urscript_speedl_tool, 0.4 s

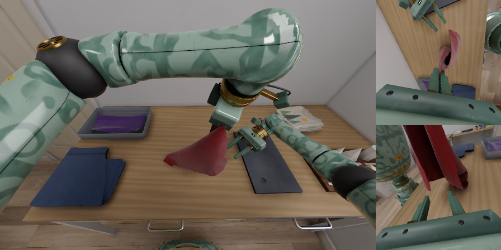R 192 479 307, -83 39 -40, -43 1 90, 43. L 82 251 260, -9 94 34, -43 27 -86, 2. Base. Head 0 46. Camera 598, 0 72 70, 100 0 0

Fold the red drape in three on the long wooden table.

speedl(in_tool([0.000, -0.018, -0.004, 0.20, -0.02, -0.10]), a=5) # right
rq_move(154) # right
speedl(in_tool([0.012, 0.026, -0.011, 0.01, 0.03, 0.25]), a=5) # left
rq_move(243) # left
set_base([0.000, 0.000, 0.000])
set_head([0.00, 0.00])
